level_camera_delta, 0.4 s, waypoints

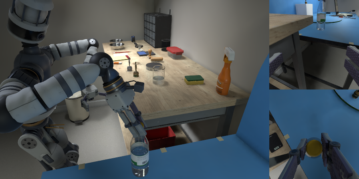R 5 369 457, 46 87 -16, -35 1 -94, 29. L -204 499 820, 59 21 -78, -80 1 -60, 120. Camera 1352, -1 45 89, 100 3 0

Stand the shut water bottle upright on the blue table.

R508528494499501498471 L499500501500500499500
